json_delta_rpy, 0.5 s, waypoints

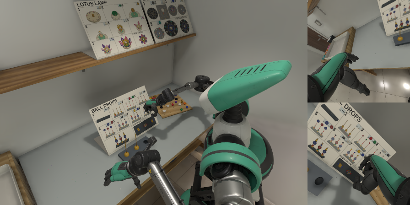R 488 -209 164, 7 -2 -100, 93 -36 8, 10, tips 18 29 107, 18 65 108, 6 43 74, -10 40 66, -21 39 60. L 415 299 231, -1 0 -100, -100 0 1, 96, tips 15 12 123, 21 -106 124, 4 -106 125, -13 -107 122, -28 -104 102. Base. Camera 180 654 883, 26 -78 -56, -95 -31 0

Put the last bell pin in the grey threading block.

{"right": {"position": {"x": -25.5, "y": -200.9, "z": 8.8}, "rotation": {"roll": -0.4, "pitch": -0.4, "yaw": -4.0}, "thumb": {"thumb_x": 0.0, "thumb_y": 0.1, "thumb_z": 0.0}, "index": {"index_x": 0.2, "index_y": -0.2, "index_z": -0.2}, "middle": {"middle_x": 0.0, "middle_y": 0.1, "middle_z": 0.2}, "ring": {"ring_x": 0.0, "ring_y": 0.0, "ring_z": 0.1}, "little": {"little_x": 0.2, "little_y": 0.0, "little_z": 0.0}}, "left": {"position": {"x": 0.2, "y": -0.1, "z": 0.8}, "rotation": {"roll": 0.1, "pitch": -0.1, "yaw": 0.0}}}
